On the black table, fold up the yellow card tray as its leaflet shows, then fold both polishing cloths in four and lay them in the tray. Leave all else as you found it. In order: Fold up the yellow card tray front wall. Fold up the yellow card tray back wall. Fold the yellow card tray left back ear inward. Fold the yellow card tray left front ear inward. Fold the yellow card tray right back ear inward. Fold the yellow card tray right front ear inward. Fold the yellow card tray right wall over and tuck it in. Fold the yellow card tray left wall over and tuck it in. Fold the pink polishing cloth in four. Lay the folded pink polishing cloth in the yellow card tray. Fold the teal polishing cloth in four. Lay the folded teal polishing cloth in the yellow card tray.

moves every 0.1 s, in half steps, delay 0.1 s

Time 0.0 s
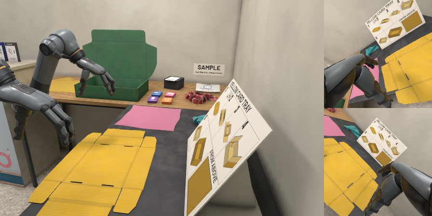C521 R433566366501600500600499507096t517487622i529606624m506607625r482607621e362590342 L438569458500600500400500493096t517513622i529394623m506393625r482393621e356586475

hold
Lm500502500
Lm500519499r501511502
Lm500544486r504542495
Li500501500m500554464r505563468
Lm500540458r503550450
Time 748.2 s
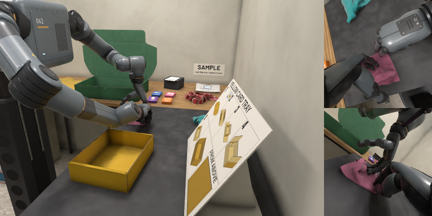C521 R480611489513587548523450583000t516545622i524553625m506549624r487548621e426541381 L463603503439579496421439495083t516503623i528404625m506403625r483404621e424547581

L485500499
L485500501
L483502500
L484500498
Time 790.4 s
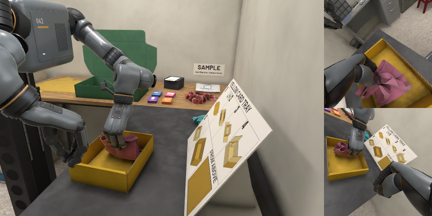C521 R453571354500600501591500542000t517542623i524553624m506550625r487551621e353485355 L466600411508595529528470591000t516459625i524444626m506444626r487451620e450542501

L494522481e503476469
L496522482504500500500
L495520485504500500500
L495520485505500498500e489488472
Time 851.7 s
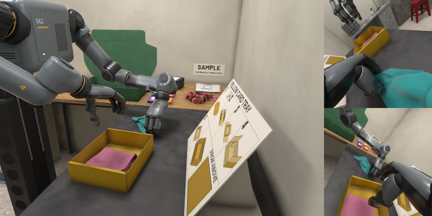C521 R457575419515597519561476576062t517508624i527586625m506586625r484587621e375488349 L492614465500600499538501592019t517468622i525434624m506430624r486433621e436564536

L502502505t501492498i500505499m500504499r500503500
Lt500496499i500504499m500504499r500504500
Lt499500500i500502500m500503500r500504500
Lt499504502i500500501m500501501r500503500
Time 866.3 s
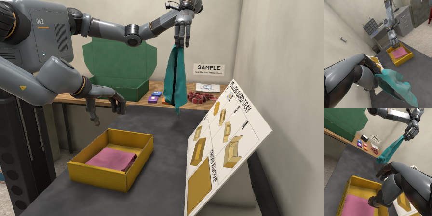C521 R457575419515597519561476576062t517508624i527586625m506586625r484587621e375488349 L520525484500600500519500598000t517457622i524443624m506445623r487448621e465519545

hold
hold
hold
hold
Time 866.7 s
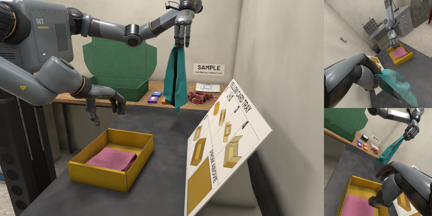C521 R457575419515597519561476576062t517508624i527586625m506586625r484587621e375488349 L520525484500600500519500598000t517457622i524443624m506445623r487448621e465519545

hold
hold
hold
hold
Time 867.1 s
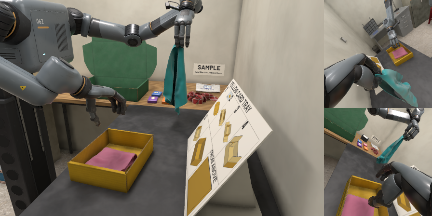C521 R457575419515597519561476576062t517508624i527586625m506586625r484587621e375488349 L520525484500600500519500598000t517457622i524443624m506445623r487448621e465519545

hold
hold
hold
hold
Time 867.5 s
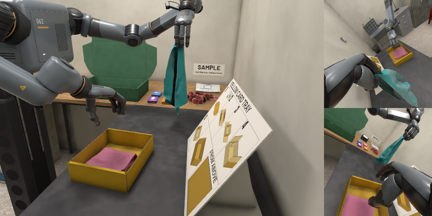C521 R457575419515597519561476576062t517508624i527586625m506586625r484587621e375488349 L520525484500600500519500598000t517457622i524443624m506445623r487448621e465519545

hold
hold
hold
hold
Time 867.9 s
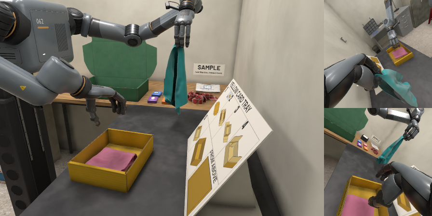C521 R457575419515597519561476576062t517508624i527586625m506586625r484587621e375488349 L520525484500600500519500598000t517457622i524443624m506445623r487448621e465519545

hold
hold
hold
hold
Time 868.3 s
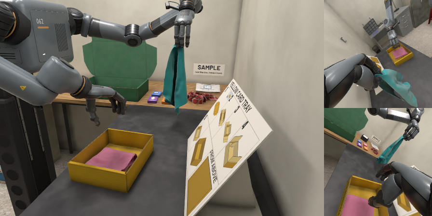C521 R457575419515597519561476576062t517508624i527586625m506586625r484587621e375488349 L520525484500600500519500598000t517457622i524443624m506445623r487448621e465519545

hold
hold
hold
hold
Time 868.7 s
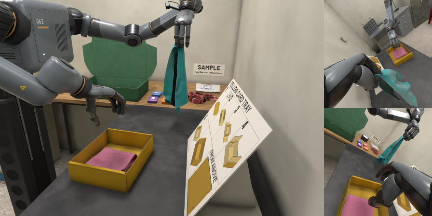C521 R457575419515597519561476576062t517508624i527586625m506586625r484587621e375488349 L520525484500600500519500598000t517457622i524443624m506445623r487448621e465519545

hold
hold
hold
hold
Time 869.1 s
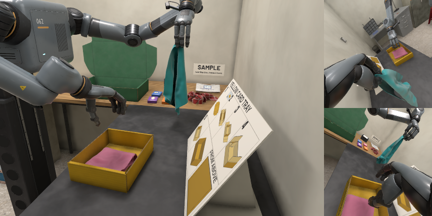C521 R457575419515597519561476576062t517508624i527586625m506586625r484587621e375488349 L520525484500600500519500598000t517457622i524443624m506445623r487448621e465519545

hold
hold
hold
hold
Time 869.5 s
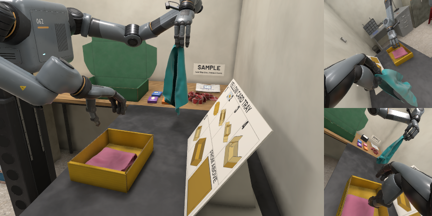C521 R457575419515597519561476576062t517508624i527586625m506586625r484587621e375488349 L520525484500600500519500598000t517457622i524443624m506445623r487448621e465519545

hold
hold
hold
hold
